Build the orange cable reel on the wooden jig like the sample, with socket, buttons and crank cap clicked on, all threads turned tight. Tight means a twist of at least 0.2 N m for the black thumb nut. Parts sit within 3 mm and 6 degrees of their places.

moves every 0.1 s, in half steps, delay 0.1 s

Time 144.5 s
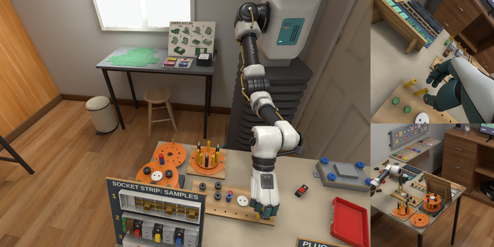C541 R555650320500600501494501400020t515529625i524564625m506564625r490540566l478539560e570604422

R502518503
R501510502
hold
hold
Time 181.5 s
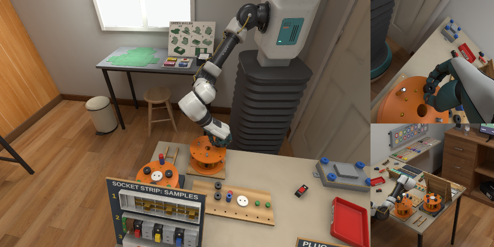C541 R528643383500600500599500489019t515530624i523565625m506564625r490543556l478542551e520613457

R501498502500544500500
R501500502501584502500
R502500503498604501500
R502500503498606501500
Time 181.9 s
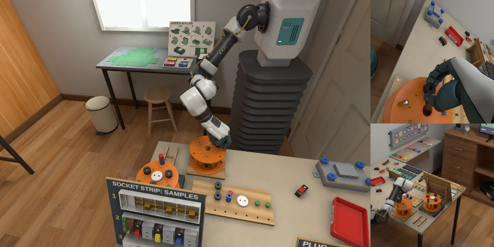C541 R528643383500600500582501443019t515531624i524565625m506565625r490543556l478542551e514613471

R504500502500604500500
R503500500500604500500
R504500499498604501500
R504500499498602501500
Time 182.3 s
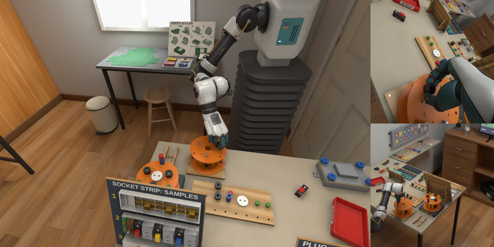C541 R529643383500600500520500402020t514530624i524565625m506565625r490543556l478542551e523622482

R503500500500600500500
R502500499501602502500
R503500498501604502500t502511497
R503500498501606502500
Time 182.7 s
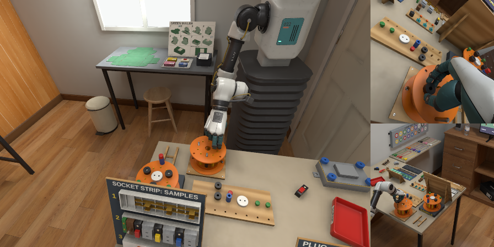C541 R529643383501600499449500414020t514530624i524564625m506564625r490543556l478542551e553633473

R502500499501608502500
R502500499502610503500
R502500499501612502500
R502498499501610502500
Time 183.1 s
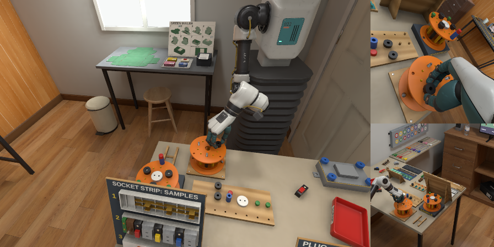C541 R529643383500600500403500476020t514530624i523564625m506564625r490543556l478542551e571631459

R502498499501590502500t503512496
R502498499501550502500
hold
hold
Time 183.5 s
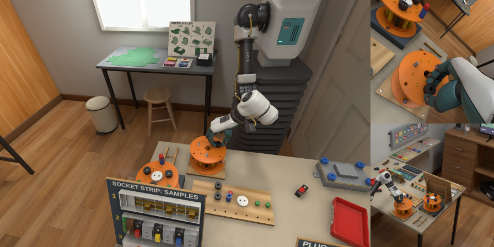C541 R529643383500600500401500517020t514529624i523564625m506564625r490543556l478542551e572627450

R501496502500496500500t503510498i500496499m500496499
R503496500500486500500t501504499i500499499m500498499
R503496500500450500500t499499500i500501500m500501500
R503496500499412498500t499497500i500503500m500503500
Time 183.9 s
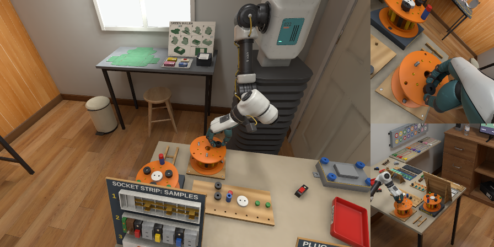C541 R529643383500600501400500501021t514529624i524565625m506565625r490543556l478542551e572628453

R501496502499392498500t500495500i500504500m500505500
R501496504500390500500
R501496504498392501500t500498500i500503500r500499502l500499501
R502496503498394501500t500499500r500497503l500498504
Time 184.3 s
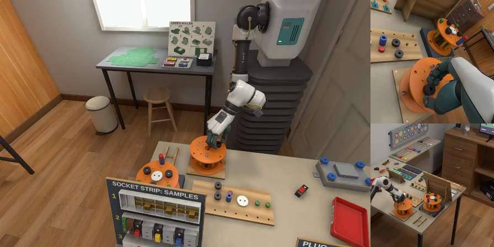C541 R529643383500600500430500429030t514524624i524569625m506569625r490543557l478542551e562633468

R501496502500396500500t501499500m500501500r500498506l501497504
R501498502499400498500r500499505l501499505
R501498502500404497500r500499504
R502498503500404497500r500499503l500500503
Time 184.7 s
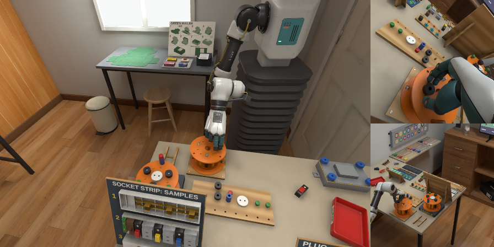C541 R529643383499600500497500400032t515523624i524570625m506570625r490540563l478540557e533627480

R501496502500402497500r500500502
R500498500502400499500r500500502l500500502
R499496498502398499500r500501502
R499496498500394497500l501500501
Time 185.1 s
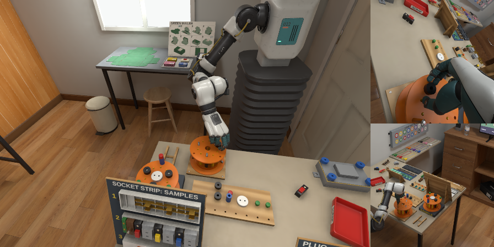C541 R529643384499600500565501424032t515523624i524570625m506570625r490540566l478539559e514615477

R499496498500394497500
R500496500499392498500
R502496499499400498500
R503494500502436499500
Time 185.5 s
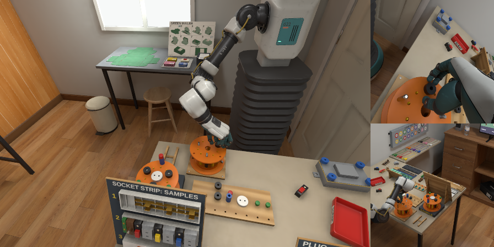C541 R528643383500600499600500490032t515523624i524570625m506570625r490540566l479539560e520613458

R501494502503476500500
hold
hold
hold
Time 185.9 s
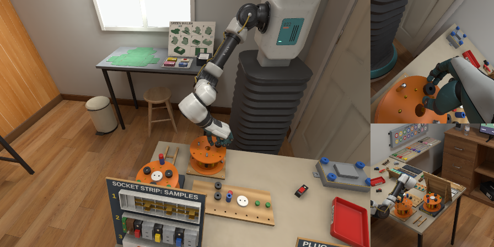C541 R528643383500600500600500501032t515523624i524570625m506570625r490540566l479539560e522613454

hold
R503498500t500504500i500496500m500496500
R501498502
Ri500496500m500496500
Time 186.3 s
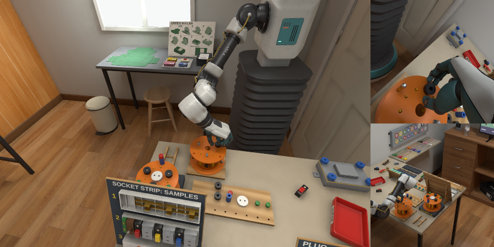C541 R528643383500600500600500501026t515526624i524567625m506567625r490540566l479539560e522613454

Rt500503500i500496500m500496500
Ri500496500m500501500
Rt500503500i500501500m500501500
Rt500499500i500499500m500499500
Rt500505499i499495499m500495499r500500499l500500499
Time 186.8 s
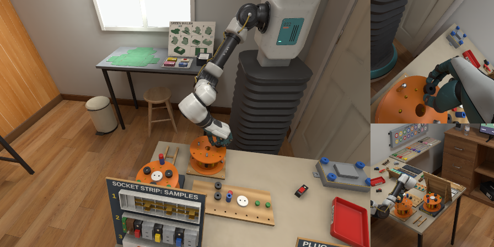C541 R528643383500600500600500501023t515529624i524566626m506567626r490540566l479539560e522613454

Rt501510497i499492498m500493498r500500497l500500497
Rt501512497i499492498m500492498
R501498502498530501500t501513496i499492497m500492497r500500497l501500497
R501498502498574501500t501514496r500500497
R500498503500602500500t501515495i498491497r500500497l501501498
